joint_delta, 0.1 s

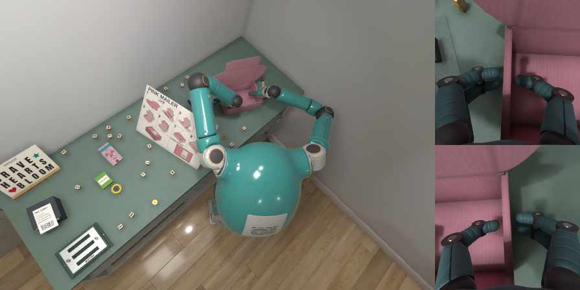R joints 85 53 -62 103 47 -68 147, 623 -100 840, 57 16 -81, 27 -96 -1, 24, tips 0 -21 129, 12 20 130, -12 20 130. L joints 133 44 -124 113 -121 61 36, 557 120 840, 57 17 -81, 27 -96 -1, 24, tips 0 21 130, 12 -20 131, -12 -19 130. Torso joints 411. Base. Camera -311 359 2133, 40 -14 -91, -6 -99 12

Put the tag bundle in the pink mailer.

R498501500501499501500499t500501500i500500500m500500500 L499500500503498501502501t500501500i500500500 B500500500
